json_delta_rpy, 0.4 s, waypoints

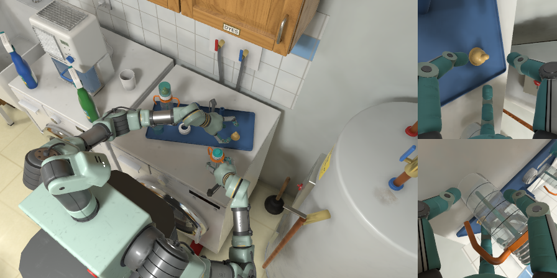R 499 -84 64, 43 60 -67, 38 55 74, 67, tips 0 -50 147, 33 16 152, -34 17 152. L 667 -25 77, 55 -44 -71, 56 -43 70, 63, tips 0 40 147, 34 -19 147, -34 -20 147. Base. Camera -41 -389 1252, 45 29 -85, 58 -81 2

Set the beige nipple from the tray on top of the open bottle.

{"right": {"position": {"x": -0.2, "y": 1.0, "z": -5.7}, "rotation": {"roll": -0.5, "pitch": 0.7, "yaw": 0.1}, "grip": 0.36, "thumb": {"thumb_x": 0.0, "thumb_y": -0.2, "thumb_z": 0.0}, "index": {"index_x": -21.1, "index_y": -6.6, "index_z": -4.9}, "middle": {"middle_x": 22.3, "middle_y": -7.3, "middle_z": -5.1}}, "left": {"position": {"x": 4.6, "y": -2.2, "z": -13.3}, "rotation": {"roll": 0.1, "pitch": -0.1, "yaw": 1.2}, "thumb": {"thumb_x": 0.0, "thumb_y": -0.2, "thumb_z": 0.0}, "index": {"index_x": 0.0, "index_y": -0.1, "index_z": -0.1}, "middle": {"middle_x": 0.0, "middle_y": -0.1, "middle_z": -0.1}}}
